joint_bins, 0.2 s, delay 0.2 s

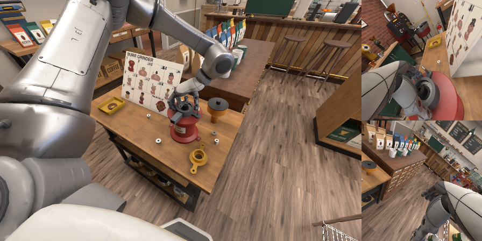R joints 16 107 31 108 -75 94 -150, 406 -389 444, 0 0 -100, 100 0 0, 104, tips 9 -10 133, 25 112 135, 7 113 135, -11 113 131. L joints 115 47 -119 92 -66 97 -13, 541 207 176, -1 0 -100, 43 -90 0, 79, tips 10 -1 134, 26 -96 135, 7 -97 135, -11 -47 60. Torso joints 645. Base. Head 25 45. Camera 128 32 546, 64 30 -71, 42 -91 0

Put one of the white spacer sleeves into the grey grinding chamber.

128 129 128 128 128 128 128 255 128 128 128 128 128 128 128 128 128 128 128 128 133 130 129 127 130 134 125 207 128 126 128 129 129 128 128 128 128 128 128 131 128 128 128 128 128 128
